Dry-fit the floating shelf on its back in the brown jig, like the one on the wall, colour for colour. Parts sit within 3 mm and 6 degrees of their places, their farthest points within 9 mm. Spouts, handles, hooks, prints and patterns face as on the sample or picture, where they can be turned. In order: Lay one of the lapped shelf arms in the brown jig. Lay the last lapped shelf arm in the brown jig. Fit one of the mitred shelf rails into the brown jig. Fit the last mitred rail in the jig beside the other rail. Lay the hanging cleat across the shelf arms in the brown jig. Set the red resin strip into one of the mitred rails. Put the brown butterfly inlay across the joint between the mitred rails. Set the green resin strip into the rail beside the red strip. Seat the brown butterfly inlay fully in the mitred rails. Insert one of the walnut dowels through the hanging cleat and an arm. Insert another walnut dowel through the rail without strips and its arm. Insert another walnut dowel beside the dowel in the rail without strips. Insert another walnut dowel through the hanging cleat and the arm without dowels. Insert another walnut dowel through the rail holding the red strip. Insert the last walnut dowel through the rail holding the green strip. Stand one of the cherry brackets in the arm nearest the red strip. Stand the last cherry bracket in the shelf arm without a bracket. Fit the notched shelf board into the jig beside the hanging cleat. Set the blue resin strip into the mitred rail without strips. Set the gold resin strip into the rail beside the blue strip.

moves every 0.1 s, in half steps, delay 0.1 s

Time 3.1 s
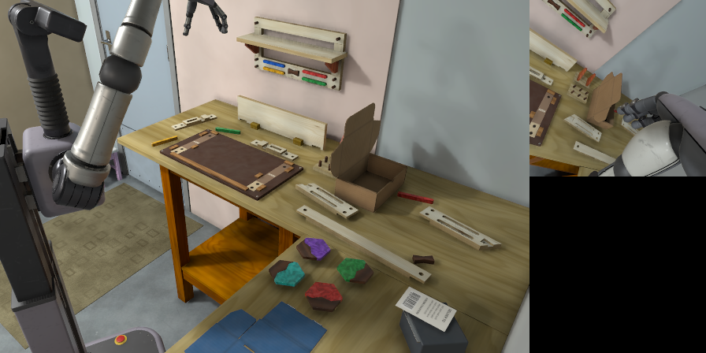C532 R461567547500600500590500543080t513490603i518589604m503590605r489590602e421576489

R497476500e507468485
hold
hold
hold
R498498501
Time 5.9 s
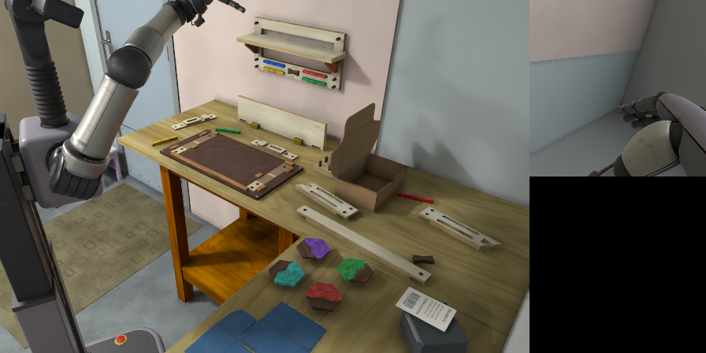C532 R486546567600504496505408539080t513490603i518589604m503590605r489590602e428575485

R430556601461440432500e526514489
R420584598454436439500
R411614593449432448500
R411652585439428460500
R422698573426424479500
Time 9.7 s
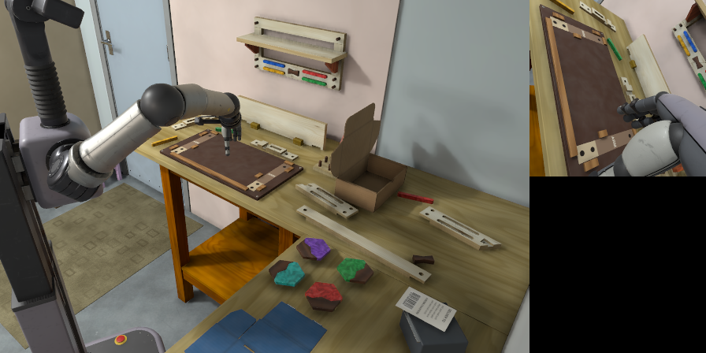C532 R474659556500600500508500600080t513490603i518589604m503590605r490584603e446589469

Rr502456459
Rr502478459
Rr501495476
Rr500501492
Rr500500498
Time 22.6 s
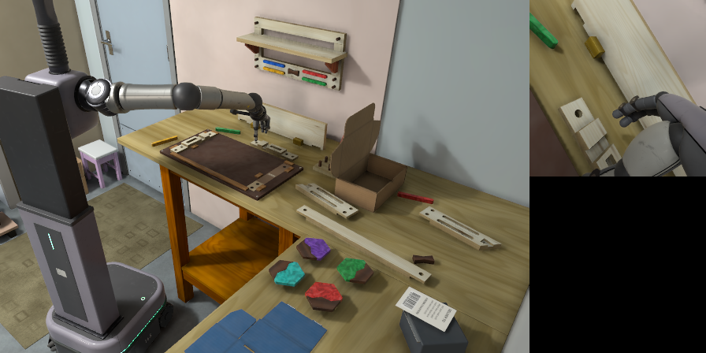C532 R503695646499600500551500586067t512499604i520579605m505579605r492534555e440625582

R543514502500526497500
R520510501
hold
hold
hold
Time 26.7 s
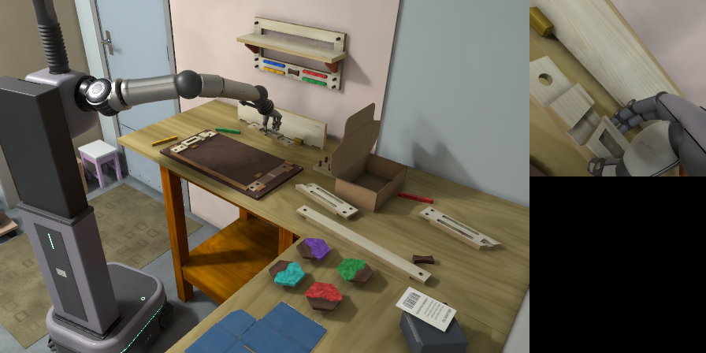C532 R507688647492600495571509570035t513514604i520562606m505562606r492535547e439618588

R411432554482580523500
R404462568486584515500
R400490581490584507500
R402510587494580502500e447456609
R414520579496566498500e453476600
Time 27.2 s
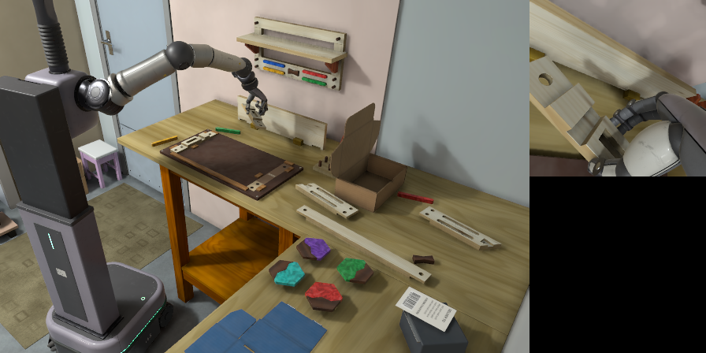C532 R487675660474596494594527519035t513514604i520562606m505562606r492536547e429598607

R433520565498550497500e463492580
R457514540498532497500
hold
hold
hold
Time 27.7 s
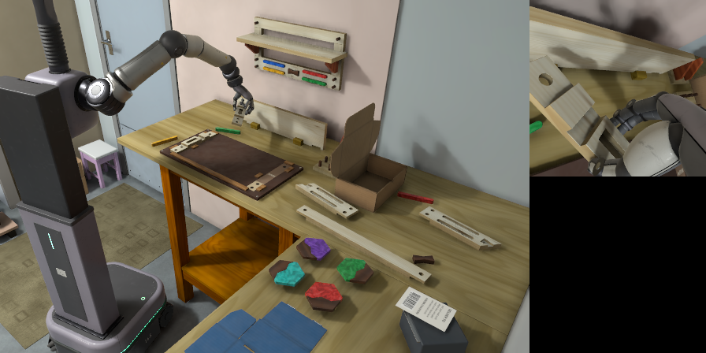C532 R477678670474597499596525492035t513514604i520562606m505562606r492536547e424597617

hold
hold
B499498500
B495493500
B489485500
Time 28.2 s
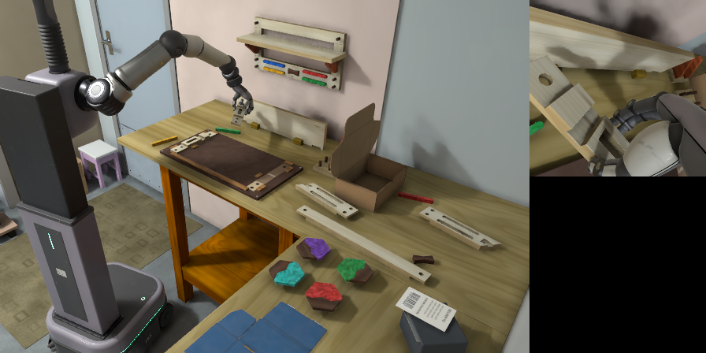C532 R478678670475597499596525491035t513514604i520562606m505562606r492536547e425597617

B484477500
B479469500
B474463500
B470457500
B467452499
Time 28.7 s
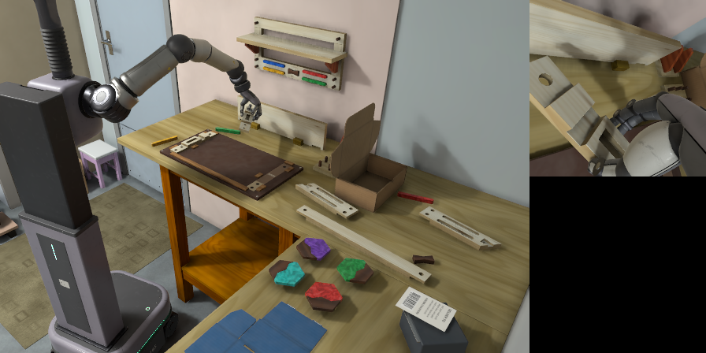C532 R487678654475597499596525491035t513514604i520562606m505562606r492536547e432597603

B465449499
B463446500
B461444500
B461443500
B461444500
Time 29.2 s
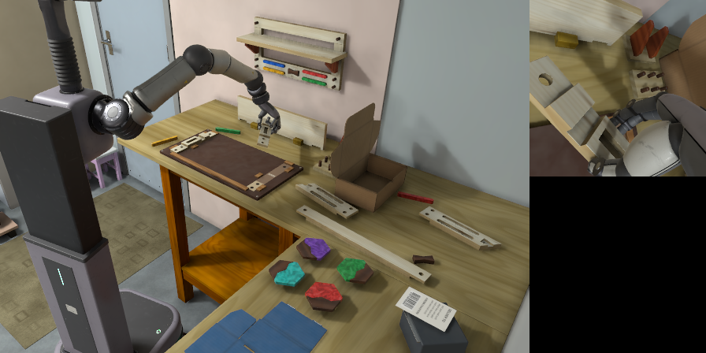C532 R506678623474597500596525491035t513514604i520562606m505562606r492536547e450597574

B463446500
B464449500
B467453500
B470457500
B475463499
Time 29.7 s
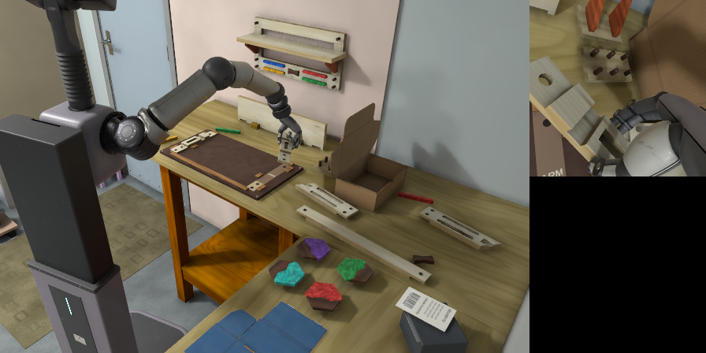C532 R525678591474597500596525491035t513514604i520562606m505562606r492536547e471597539

Rt501522495m499488495r500501500 B479469499
B484477500
B489484500
B495492500
hold
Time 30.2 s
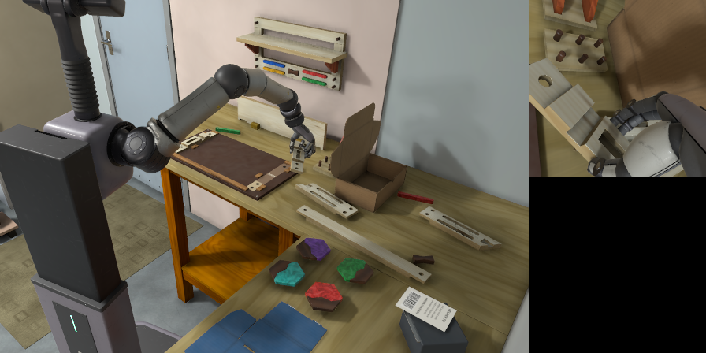C532 R532678579474597500596525491035t513514604i520562606m504561605r492537547e478597527

hold
hold
hold
hold
hold
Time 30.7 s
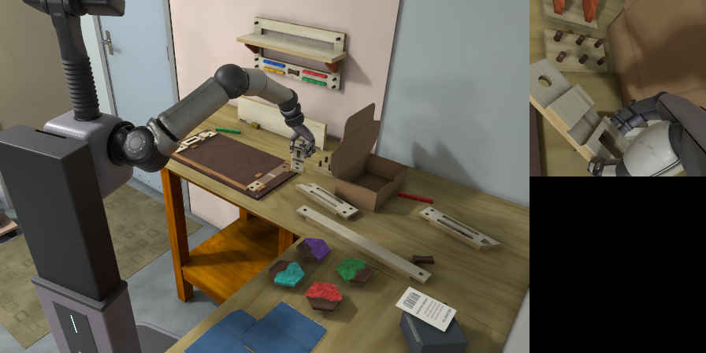C532 R532678579474597500596525491035t513514604i520562606m504561605r492537547e478597527

hold
R494498502
R486500508500508497500
R471506518498516494500
R446518531499532491500
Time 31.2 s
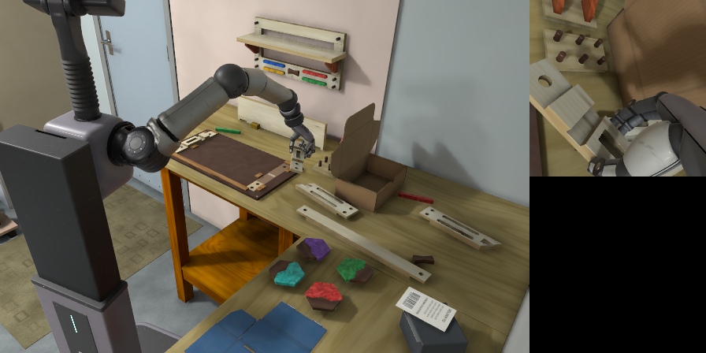C532 R531679580475597500596525489035t513514604i520562606m504561605r492537547e478597527

R421534541497546490500
R405552543499560491500
R399564537498566494500
R406572527500564497500e458534569
R421572520502556499500
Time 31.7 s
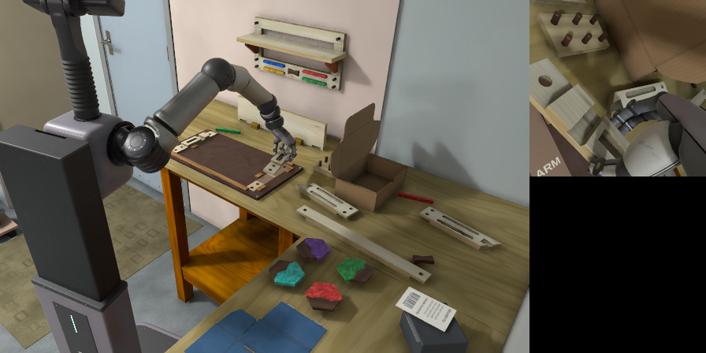C532 R514689589482598507586519453035t513514604i520562606m504561605r492537547e467598544

R445564509502538499500
R467552506502524499500
R482532503
hold
R494504499
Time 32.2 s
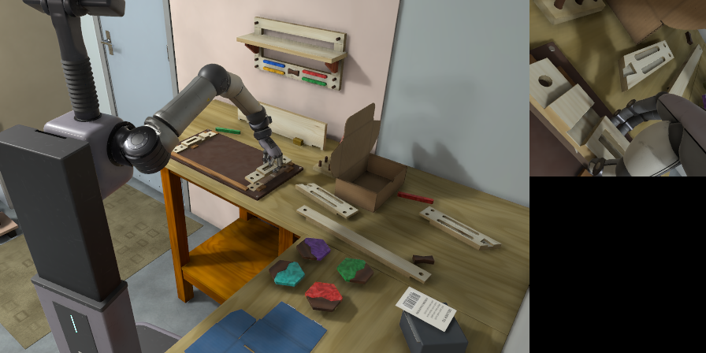C532 R507699590484598511576519438035t513514604i520562606m504561605r492537547e464604549

hold
hold
hold
R497504500
R497510500
R499516498503500500500t500522495m500488496
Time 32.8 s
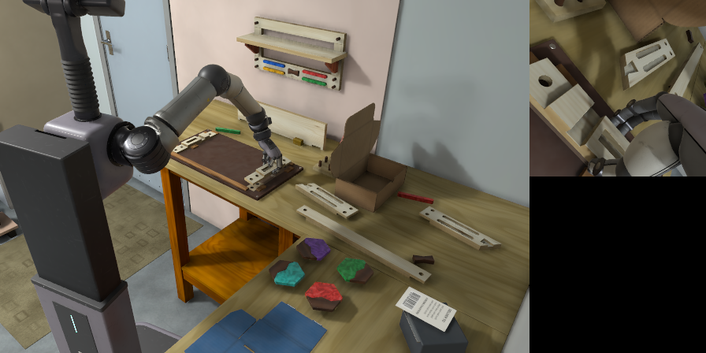C532 R507700590484598511576519438035t513514604i520562606m504561605r492537547e464604550

R499518498
R499520498
R499518498502500499500
R500512500
R503506500502500499500
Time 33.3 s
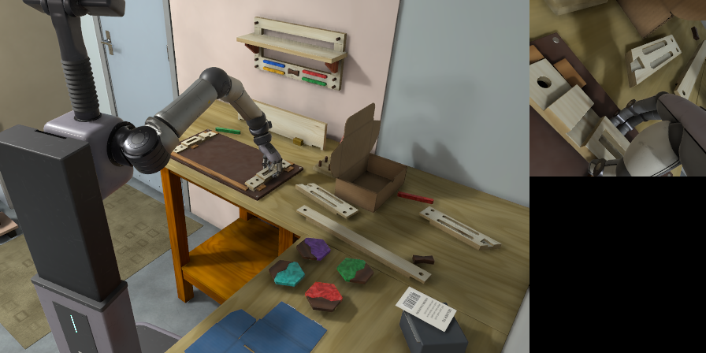C532 R507704590484598512576520438035t512514604i520561606m505561605r492537547e465607551

R506500498502500499500
R507500500500500497500
R504502502496500491500
R498502504489500481500
R493504505483500476500m500490497
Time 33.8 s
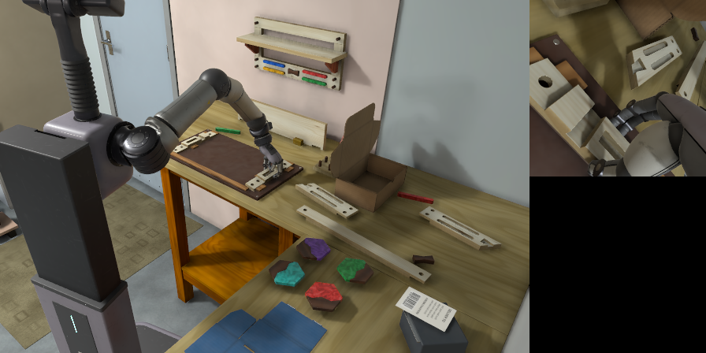C532 R508704591488599511577516438035t512513604i519561605m504561605r492537547e463608552

R492506506481500474500
R492506503486500480500
R491506501
hold
R494504499
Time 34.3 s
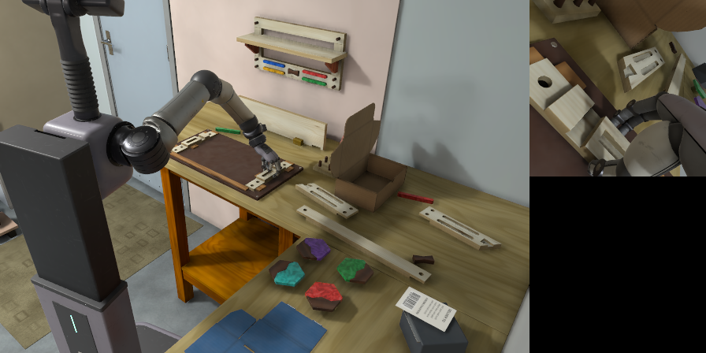C532 R508705591500600502577502437035t512513604i519561605m504561605r492537547e457611558

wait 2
Rt500512498i500495499m500495499
R494506499t499500500i500499500m500499500
Rt500498500i500501500m500501500
R496500498t500497500i500503500m500502500
R497480500t500497500i500504500m500504500e506484491
R497454500t500493500i500509500m500509500r500499502
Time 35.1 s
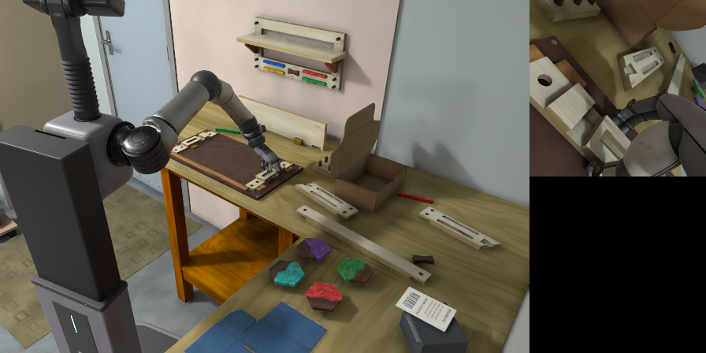C532 R507706591500600502577501437039t512511604i520563606m505563605r492537547e457611558

R496422501501498502500t500487500i500516500m500516500r500499504
R489396498502496506500t501482499i500519500m500521500r500499504
R472382498512490524500t501487499i500513500r500499505
R452378495521480544500i500508499m501509500r500499504
R446388487526466560500r500499504e560408377
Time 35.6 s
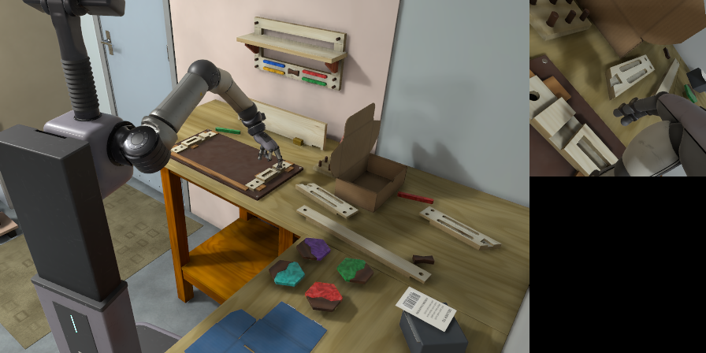C532 R505689591493600505579509439080t513492604i520585606m505586605r492535552e458595549

R452398478523452567500e578436364
R473408462514438564500e584468369
R499414450503426557500e578494386
R524420437495416545500e568510405
R543426425488408535500e554518425
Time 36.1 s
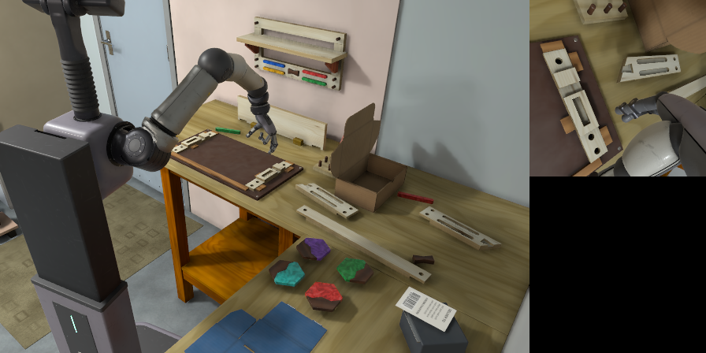C532 R498670585451587504583548472080t513491604i520587605m506587605r492534555e473588524

R555436419485404523500e540516439
R563448413483402510500e531512446
R568468410485404496500
R570492409491406484500
R569526414501414470500
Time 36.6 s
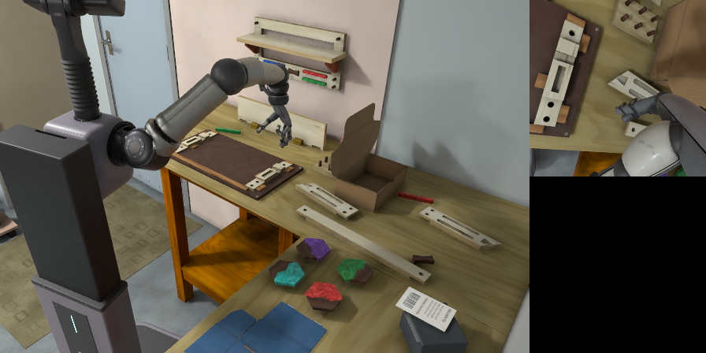C532 R510659567453580463580557521080t513491604i520587605m506587605r492534555e479589511

R568560423513424459500
R570592443527438451500e518518404
R576610468537452449500e522530428
R591608504541470451500e529540475
R605596534538488456500e533550526
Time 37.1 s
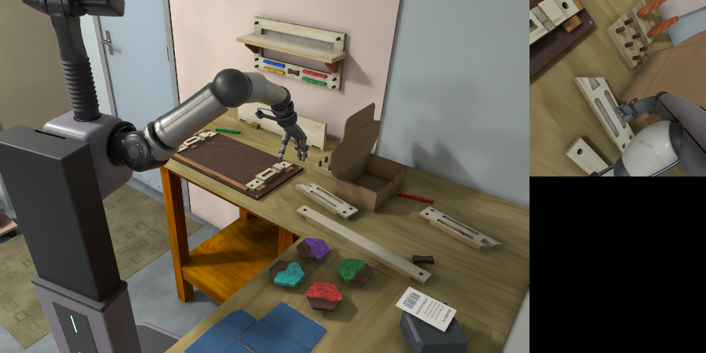C532 R525671554494591459574532559080t513491604i520587605m506587605r492534555e481591497

R606592552529502465500e536560565
R597592557520510473500e535572583
R567588543512510482500
R537576525
R515550511
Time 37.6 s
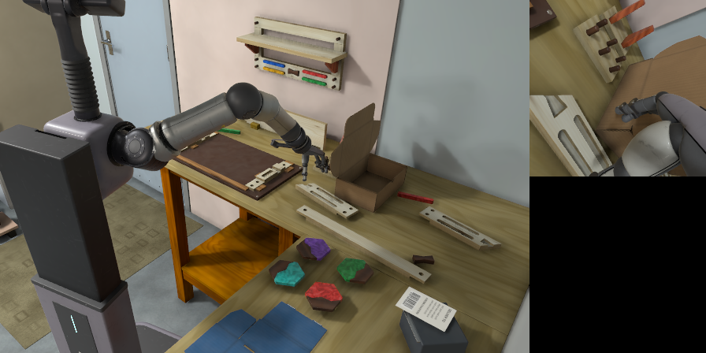C532 R546692563517596476577502564080t513491604i520587605m506587605r492534555e488605509

hold
R500510500
hold
hold
hold
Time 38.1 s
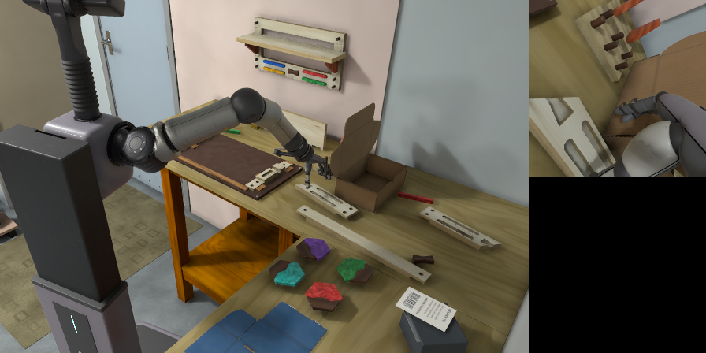C532 R547697564518596477578501563080t513491604i520587605m506587605r492534555e489607511

R499504498t500507501i500496500m500496500
R500510497t500508501
R502518496502500499500i500496500m500495500
R504526495t500505500i500495500m500495500
R504536492t500504500i500495500m500495500
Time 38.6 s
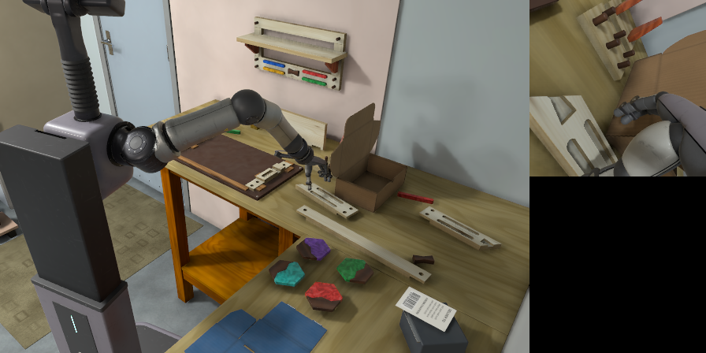C532 R548699563518596477578500563071t513499605i520582605m505583605r492534555e489608511

R507544490t500504500i500495500m500495500
R507540490t500504500i500495500m500495500
R506532491t500504500i500495500m500495500
R501520494t500504500i500495500m500495500
Rt500504500i500495500m500495500
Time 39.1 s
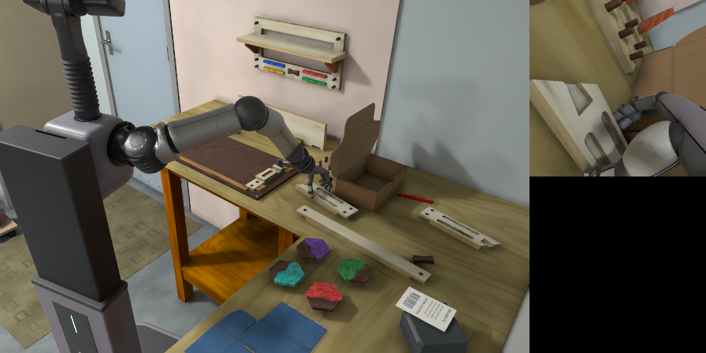C532 R550707562519596477578500563057t513505605i520574605m505574605r492534555e491613513

Rt500499500i501500500m500495500
Rt500505500i500497500m500498500
Rt501519499i499491500m500492499r500500498
Rt502531495i499485499m500487497
Rt503534493i499484498m500485496r500500498
Rt503534492i499482498m499484496r500500498
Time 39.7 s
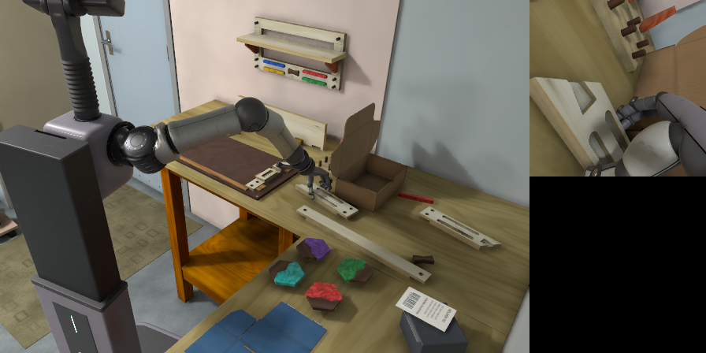C532 R549708562519596477578500563052t513507605i520572605m505572605r492534552e491614513

Rm499483497r500500498
Rr500500498
R498496501r500500498
R496486501
R491472501r500500498
R487460502
R484456502r500500498
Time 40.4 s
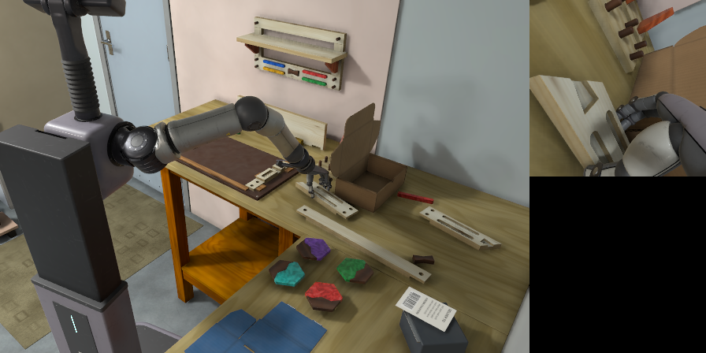C532 R549706562519596477578500563052t513507605i520572605m505572605r492534549e491613512

R487466502
hold
Rr500501499
hold
hold
R496476501
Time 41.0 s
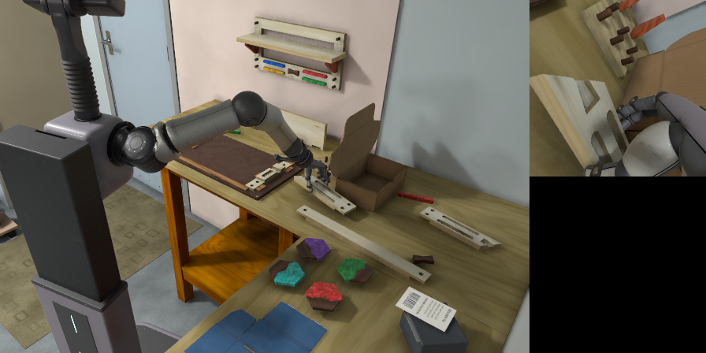C532 R547701562519596477578500563052t513507605i520572605m505572605r492535547e490609510

R488460501497504502500r499501499
R456468504486512508500e485470510
R418484509478518511500
R381486516482514506500
R359474522495504496500
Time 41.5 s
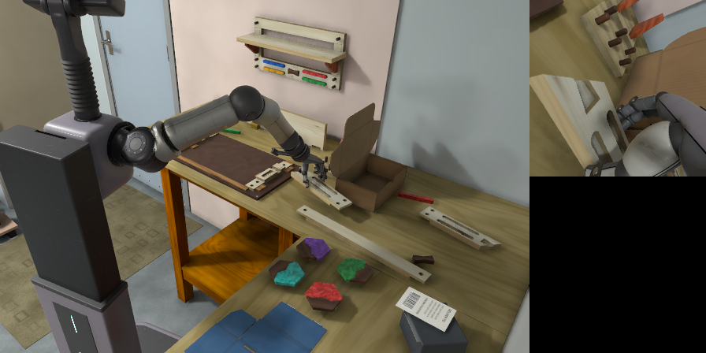C532 R540697563513594470581507558052t513507605i520572605m505572605r491536546e487603513

R347456523509492489500e466438490
R346444521522484482500e471444469
R350438523528480480500e478454459
R358436525532476480500
R381444523530478484500
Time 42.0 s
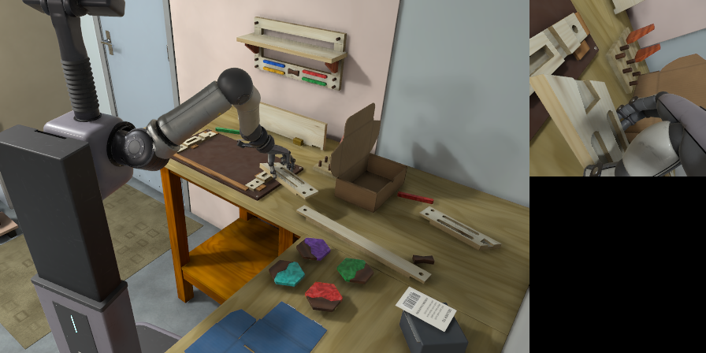C532 R511688568524595479578494563052t513507605i520572605m505572605r491536546e481592509

R408456516525482487500
R444472511
hold
hold
hold
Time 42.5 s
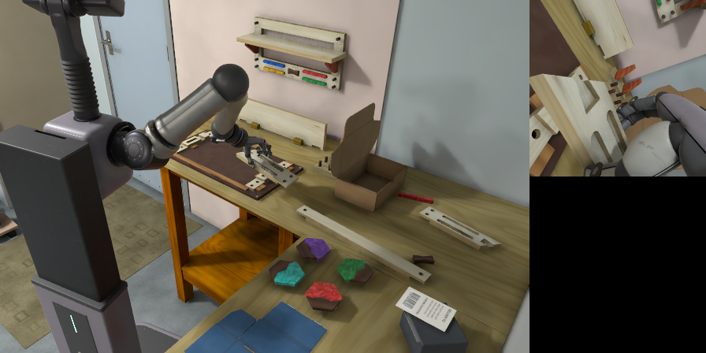C532 R498681571532595494570480568052t513507605i520572605m505572605r491536546e480590506

R496498501
hold
hold
Re522526479
Re542554458
Re554580445
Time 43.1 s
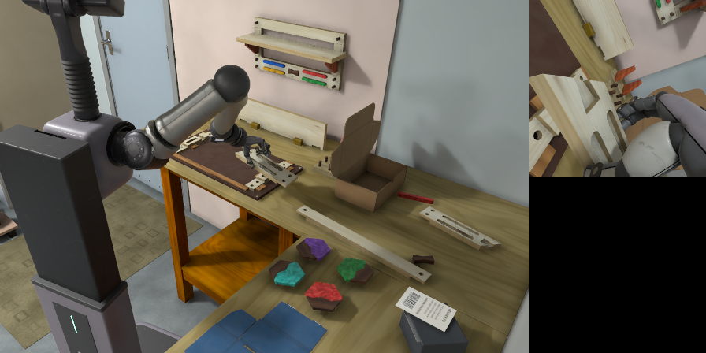C532 R497681572532595495570480568052t513507605i520572605m505572605r491536546e481591506

Re553592443
Re547598445
Re539598451
Re530594456
Re523588464
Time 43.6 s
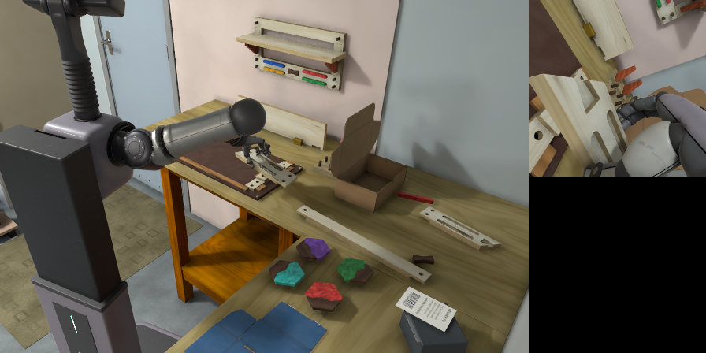C532 R497681572532595495570480568052t513507605i520572605m505572605r491536546e490608495

Re516578471
Re511564477
hold
hold
hold
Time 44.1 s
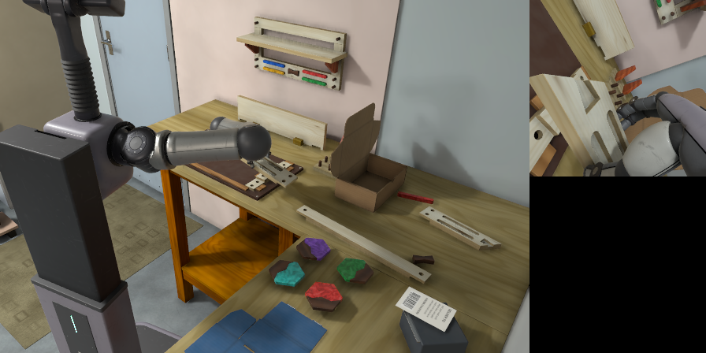C532 R497681571532595494570480568052t513507605i520572605m505572605r491536546e494622490

hold
hold
R490506517498502501500
R481516538498504504500
R461528569496506508500
R438538593494506509500
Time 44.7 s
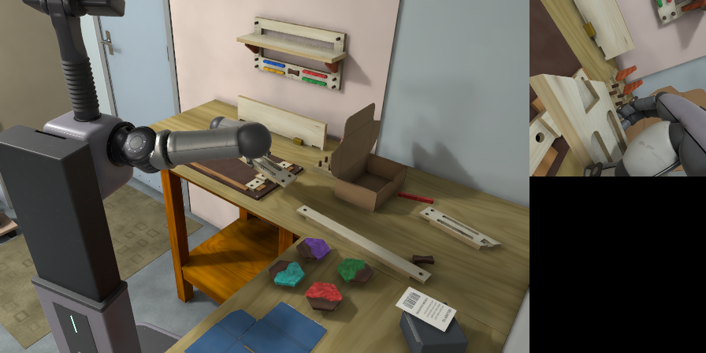C532 R496682573531595494571481568052t513507605i520572605m505572605r491536546e494621493

R409542604493500505500e465468672
R387542600492492499500t501533493i498482498m500484496e452488671
R374536578492482489500
R375532555493476483500
R402534531496478483500
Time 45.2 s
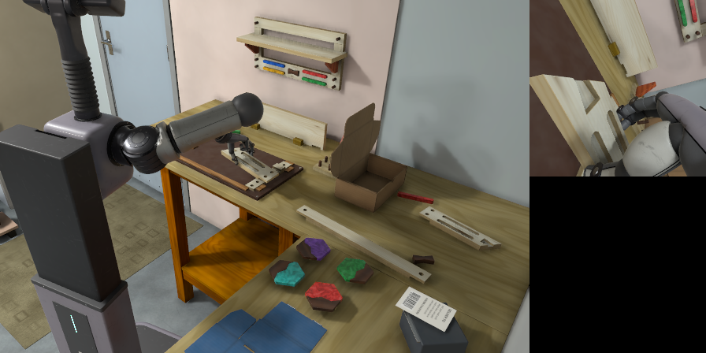C532 R480690592530595489570485569052t513507605i520572605m505572605r491536546e488614525

R436538516497484490500
R467530506
hold
hold
hold
